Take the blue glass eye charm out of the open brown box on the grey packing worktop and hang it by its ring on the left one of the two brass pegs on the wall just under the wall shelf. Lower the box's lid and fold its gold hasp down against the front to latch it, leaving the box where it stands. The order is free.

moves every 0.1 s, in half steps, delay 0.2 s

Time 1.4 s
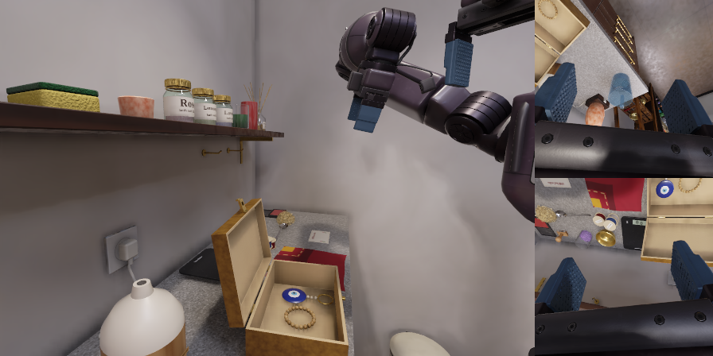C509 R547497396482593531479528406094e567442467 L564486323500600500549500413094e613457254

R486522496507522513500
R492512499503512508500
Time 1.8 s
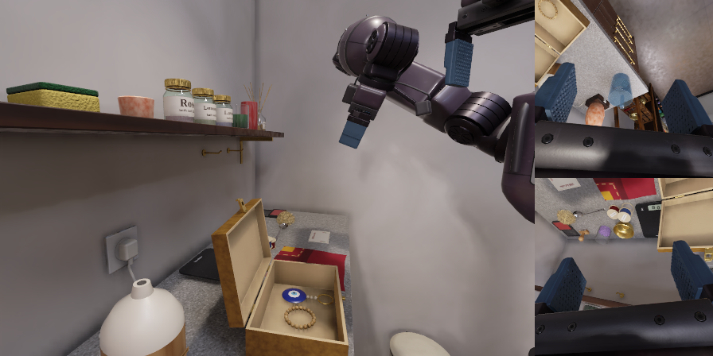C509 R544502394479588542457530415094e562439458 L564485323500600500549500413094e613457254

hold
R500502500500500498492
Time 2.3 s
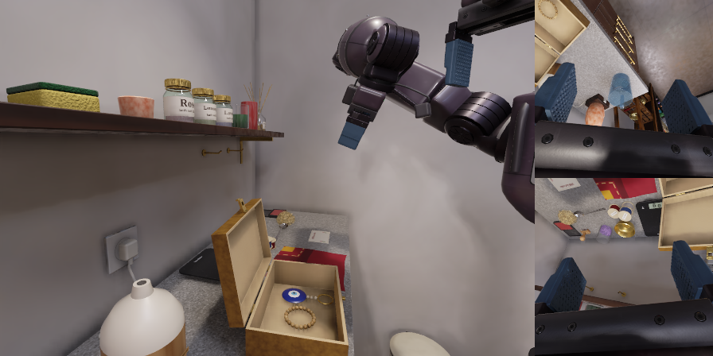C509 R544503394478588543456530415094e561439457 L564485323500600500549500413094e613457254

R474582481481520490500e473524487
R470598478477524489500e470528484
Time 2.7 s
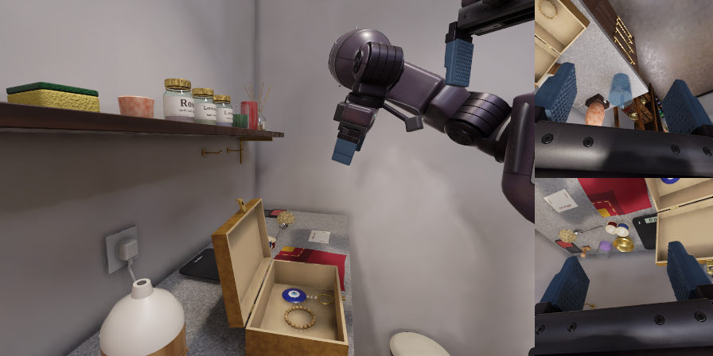C509 R540514392487592536449525418086e557443455 L564485323500600500549500413094e613457254

R467608476479524493500e464542480
R467610476480524498500e463546475
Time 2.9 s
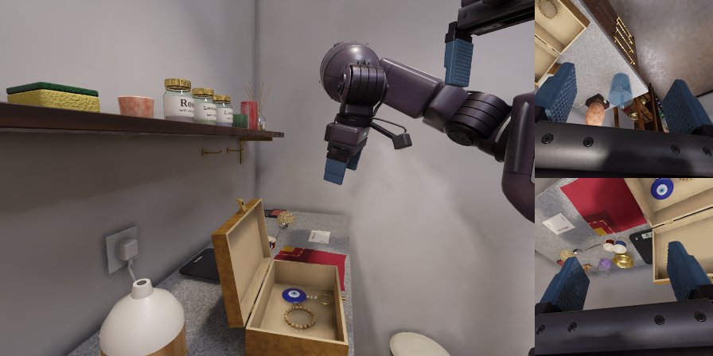C509 R537525389494595530443521421086e554446453 L564485323500600500549500413094e613457254

R468612478480522498500e463550474
R468612478482522500500e465550474
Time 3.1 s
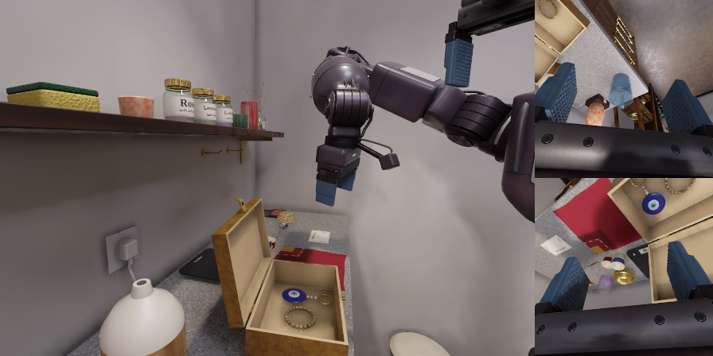C509 R533536387498597523436516425086e550451451 L564485323500600500549500413094e613457254

R466612480483520504500e465554470
R468610482485518506500e467558468
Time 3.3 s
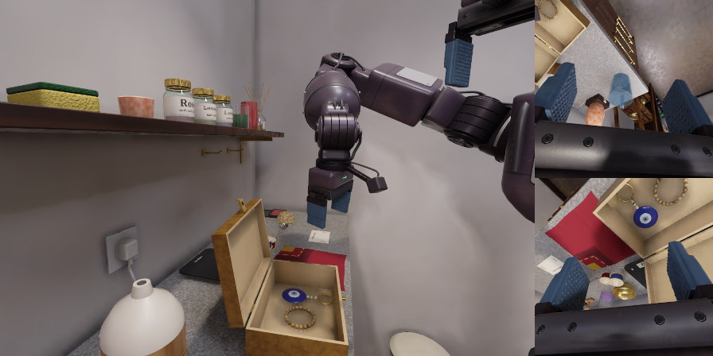C509 R530548385501599516430512429086e546456448 L564485323500600500549500413094e613457254

R472600485487516507500e471554468
R479576489489512505500
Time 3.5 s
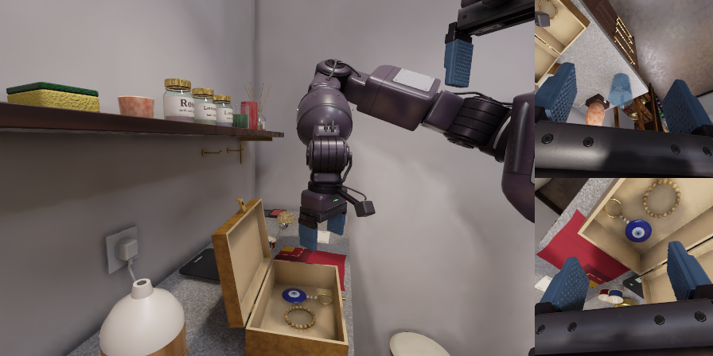C509 R527560383501599511425508434086e542462444 L564485323500600500549500413094e613457254

R485550492492508503500
R492524497
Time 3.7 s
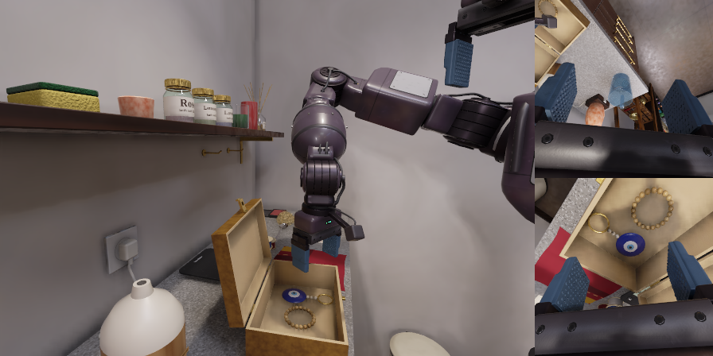C509 R523571381499600506421503439086e539468441 L564486323500600500549500413094e613457254

hold
hold
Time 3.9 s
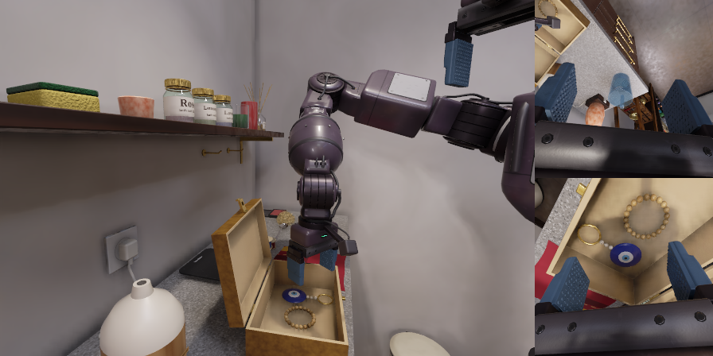C509 R522577380499600503419501441086e537471440 L564485323500600500549500413094e613457254

hold
R495502505
R490506513
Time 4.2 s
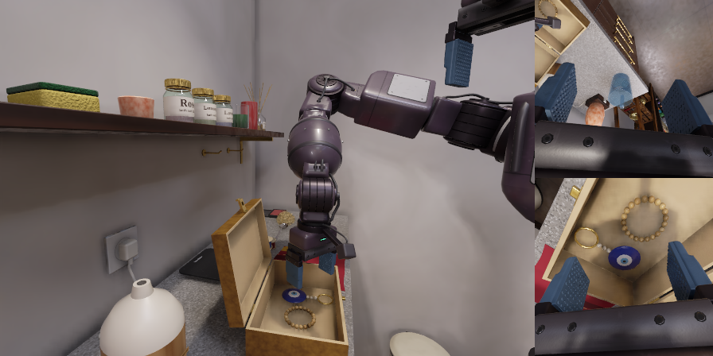C509 R521577380498600503419500442086e537472439 L564485323500600500549500413094e613457254

R485510526
R480512536
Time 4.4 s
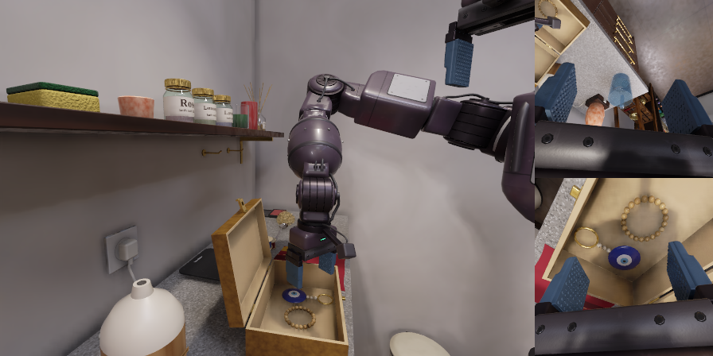C509 R521578380498600503419500442086e537472440 L564485323500600500549500413094e613457254

R475516539
R475520539
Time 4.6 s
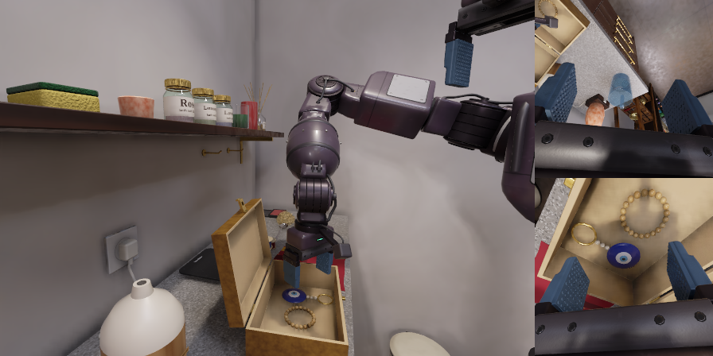C509 R520579383498600503419500442086e537473441 L564485323500600500549500413094e613457254

R480526532
R488534521
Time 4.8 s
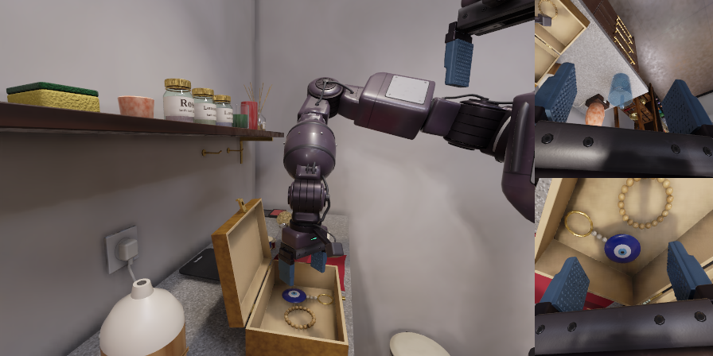C509 R517580387498600503419500442086e538474444 L564485323500600500549500413094e613457254

R495544509
R498550504e491538493
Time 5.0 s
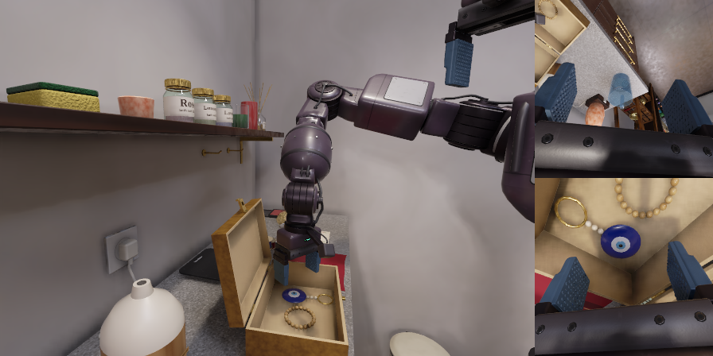C509 R515583391498600503419500442086e538475446 L564485323500600500549500413094e613457254

R500550500e491542493
R502544500
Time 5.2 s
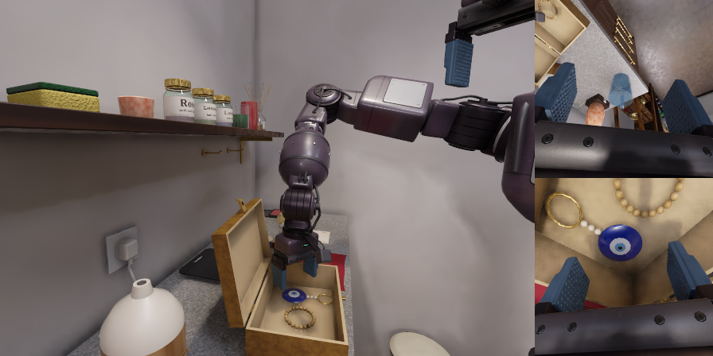C509 R514587392499600503419500442086e537478445 L564485323500600500549500413094e613457254

R500532498
R500524500
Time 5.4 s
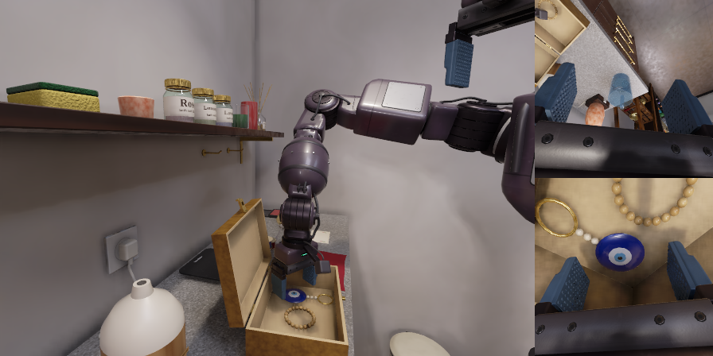C509 R514593392499600503419501442086e536483444 L564486323500600500549500413094e613458254

R500516500
R500510500
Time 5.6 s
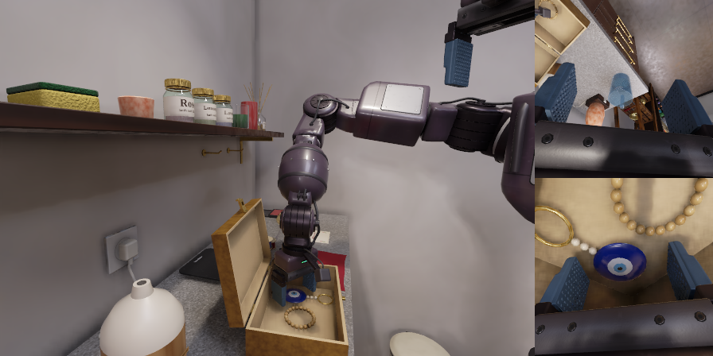C509 R514596392498600503419500442086e536485443 L564485323500600500549500413094e613457254

hold
hold
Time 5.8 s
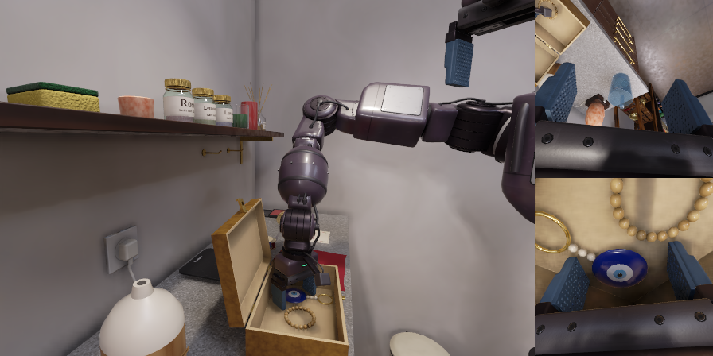C509 R514598392498600503419500442086e535486443 L564485323500600500549500413094e613457254

hold
R500500500500500500460
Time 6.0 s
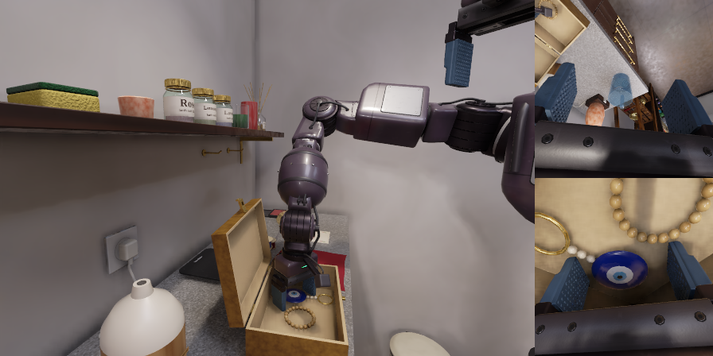C509 R514599392498600503419500441086e535487442 L564485323500600500549500413094e613457254

R500500500500500502460
R500500500500500502460
R498500500500500500460
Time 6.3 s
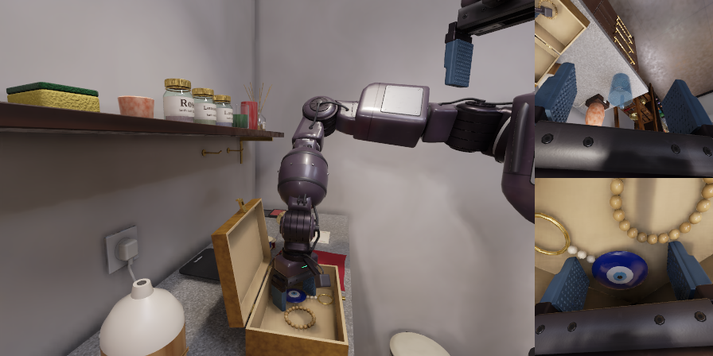C509 R514599392498600503419500441085e535487442 L564485323500600500549500413094e613457254

R498502500500500500460
R500502500500500500490
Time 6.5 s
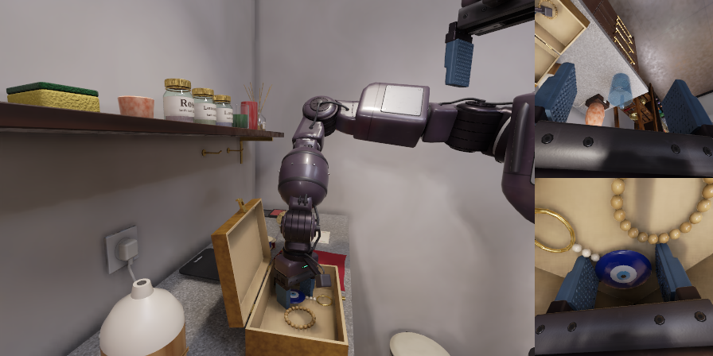C509 R514599392498600503419500441058e535487442 L564485323500600500549500413094e613457254

R500500500500500500490
R500494500500500500490
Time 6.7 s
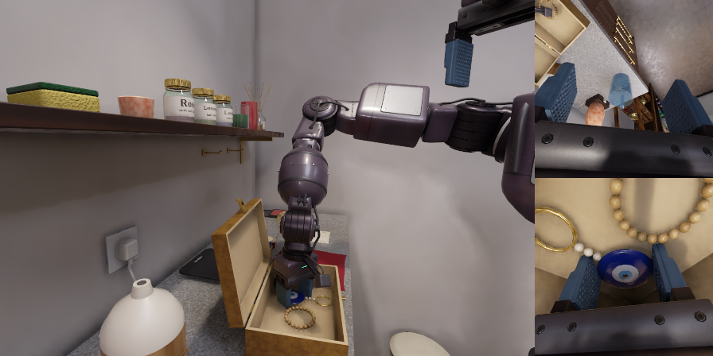C509 R514599392498600503419500441057e535487442 L564485323500600500549500413094e613457254

R500486500
R500468500
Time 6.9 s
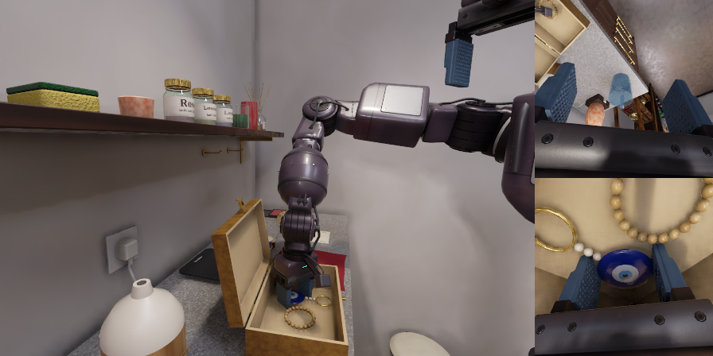C509 R514598392498600503419500441057e535487442 L564485323500600500549500413094e613457254

R500452500
R500432498498500500500
